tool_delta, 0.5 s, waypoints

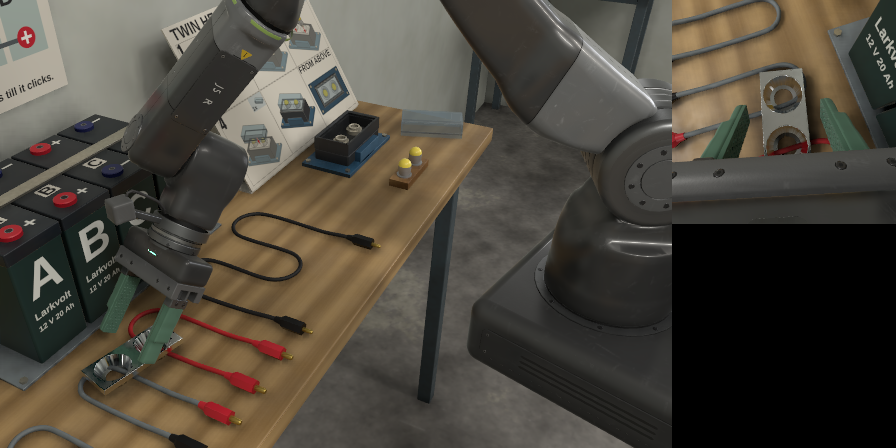R -244 542 564, -42 77 -48, -75 0 66, 68. Base. Camera 585, 0 56 83, 100 0 0

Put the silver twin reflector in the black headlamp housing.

R493500511501500499500 B500500500
